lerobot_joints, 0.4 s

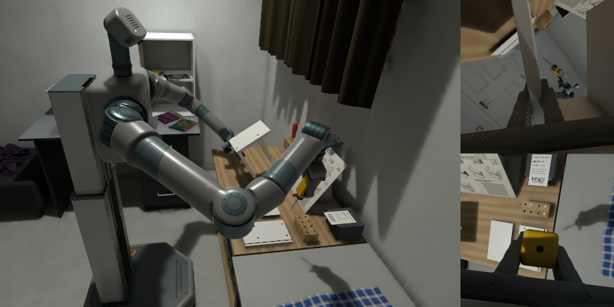R joints 69 48 -55 95 -99 91 -138, 684 -286 311, 19 27 -94, 1 -96 -27, 42. L joints 44 57 -84 78 3 63 17, 551 238 147, 15 -99 0, 85 13 51, 16. Torso joints 756. Base. Camera 263 -1051 909, 15 86 -50, 99 -15 4
{"right_j1.pos": 69.2, "right_j2.pos": 47.5, "right_j3.pos": -54.7, "right_j4.pos": 94.6, "right_j5.pos": -98.7, "right_j6.pos": 91.4, "right_j7.pos": -137.8, "right_grip.pos": 33, "left_j1.pos": 44.4, "left_j2.pos": 56.8, "left_j3.pos": -83.8, "left_j4.pos": 77.6, "left_j5.pos": 2.7, "left_j6.pos": 62.8, "left_j7.pos": 17.4, "left_grip.pos": 12, "t1.pos": 755.9, "forward.pos": 0.0, "left.pos": 0.0, "turn_left.pos": 0.0}

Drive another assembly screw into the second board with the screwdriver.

{"right_j1.pos": 71.0, "right_j2.pos": 34.7, "right_j3.pos": -63.5, "right_j4.pos": 88.9, "right_j5.pos": -117.2, "right_j6.pos": 87.1, "right_j7.pos": -135.8, "right_grip.pos": 25, "left_j1.pos": 46.3, "left_j2.pos": 58.0, "left_j3.pos": -88.5, "left_j4.pos": 79.6, "left_j5.pos": 7.0, "left_j6.pos": 62.0, "left_j7.pos": 39.2, "left_grip.pos": 1, "t1.pos": 756.2, "forward.pos": 0.0, "left.pos": 0.0, "turn_left.pos": 0.0}
